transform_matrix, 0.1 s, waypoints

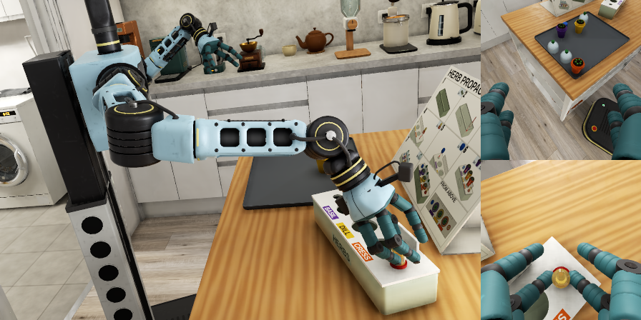R 484 -685 965, 40 -43 -81, -73 -68 0, 36, tips 19 -26 131, 19 26 131, -19 15 131, -19 -15 131. L 406 320 1139, 36 -65 -66, -86 -51 3, 112, tips 19 66 131, 19 -66 131, -19 -66 131, -19 66 131. Camera 160 -1163 1385, 15 91 -39, 96 -22 -15
right matrix: 0.551 -0.733 0.400 0.484 -0.593 -0.681 -0.431 -0.685 0.587 0.000 -0.809 0.965; gripper: 0.036; thumb: 0.019 -0.026 0.131; index: 0.019 0.026 0.131; middle: -0.019 0.015 0.131; ring: -0.019 -0.015 0.131
left matrix: 0.360 -0.860 0.362 0.406 -0.558 -0.509 -0.655 0.320 0.747 0.034 -0.664 1.139; gripper: 0.112; thumb: 0.019 0.066 0.131; index: 0.019 -0.066 0.131; middle: -0.019 -0.066 0.131; ring: -0.019 0.066 0.131

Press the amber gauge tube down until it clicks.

right matrix: 0.554 -0.732 0.397 0.486 -0.591 -0.681 -0.432 -0.685 0.587 0.005 -0.810 0.964; middle: -0.019 -0.006 0.120; ring: -0.019 0.006 0.121
left matrix: 0.360 -0.860 0.362 0.406 -0.558 -0.510 -0.655 0.321 0.748 0.034 -0.663 1.139
